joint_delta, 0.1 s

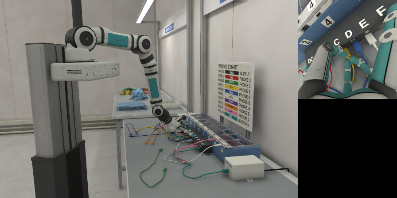R joints -56 87 82 -140 34 -11, 484 462 871, 63 28 -73, -66 -30 -69, 12, tips 0 -14 133, 113 -37 129, 9 11 132, -7 12 132, -112 -36 130. Torso joints 994. Base. Camera 694 -1077 1366, -27 95 -16, 96 27 -3

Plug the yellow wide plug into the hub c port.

R503503487505505497488t500500500i500500500m492493493r506498497l500500500 B500500500
